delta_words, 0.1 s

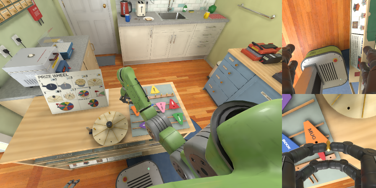R -71 641 437, 0 100 1, -98 0 19, 3, tips 18 -10 130, 18 9 130, -18 5 129, -18 -6 129. L -413 928 -85, 0 100 0, -4 0 100, 126, tips 18 74 147, 18 -74 147, -18 -74 147, -18 74 147. Base. Head -20 52. Camera 1613, 2 79 62, 100 -2 0

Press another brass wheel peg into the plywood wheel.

R left 41 down 11 near 34 cw 10 close 2t500511493i500482489m500484489r500514490 L right 0 B500500500
